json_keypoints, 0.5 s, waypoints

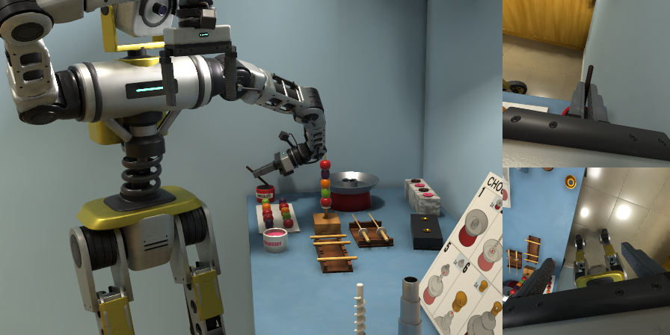R 342 0 458, 0 0 -100, 0 -100 0, 110. L -279 494 97, -51 -77 -38, -84 55 1, 7. Base. Camera 1277 -470 586, -83 50 -25, 53 85 -5
{"right": {"points": [341.7, 0.3, 577.7, 341.9, 65.3, 457.8, 341.7, -64.7, 457.7]}, "left": {"points": [-218.0, 587.1, 141.6, -290.6, 501.7, 96.6, -267.8, 486.7, 96.4]}, "base": [0.0, 0.0, 0.000]}

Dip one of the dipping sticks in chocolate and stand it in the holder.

{"right": {"points": [341.7, 0.3, 577.8, 341.9, 65.4, 457.8, 341.7, -64.6, 457.8]}, "left": {"points": [-218.4, 587.5, 149.4, -290.8, 502.1, 104.0, -267.5, 486.9, 104.0]}}
